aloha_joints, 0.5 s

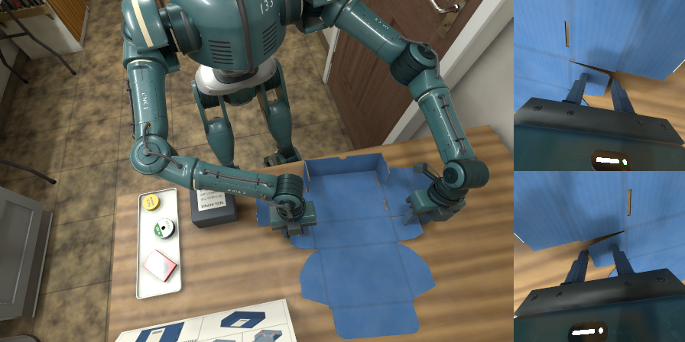R joints 76 14 -89 74 66 -75 78, 555 -22 821, 23 5 -97, 24 97 10, 44. L joints 71 34 -72 50 79 -74 -2, 635 302 819, 17 -15 -97, 26 96 -10, 44. Torso joints 360. Base. Camera 691 -132 1544, -44 9 -90, 32 94 -6
[1.238, 0.590, -1.257, 0.864, 1.387, -1.286, -0.035, 0.40, 1.319, 0.239, -1.552, 1.298, 1.159, -1.317, 1.356, 0.40, 0.360, 0.000, 0.000, 0.000]

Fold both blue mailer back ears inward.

[1.256, 0.598, -1.288, 0.925, 1.396, -1.289, 0.025, 0.40, 1.329, 0.187, -1.541, 1.247, 1.165, -1.330, 1.351, 0.40, 0.362, 0.000, 0.000, 0.000]
